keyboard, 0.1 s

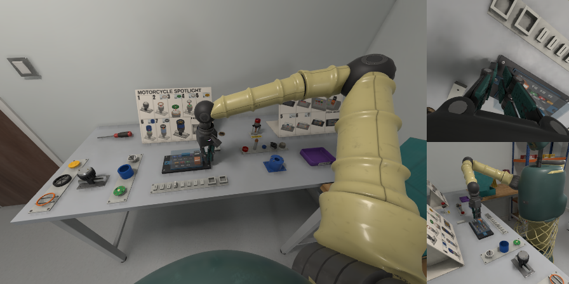R -28 480 485, 1 100 0, -93 0 -38, 15. Base. Head -20 39. Camera 533, 0 63 78, 100 0 0

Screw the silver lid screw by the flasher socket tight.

> r17 z40
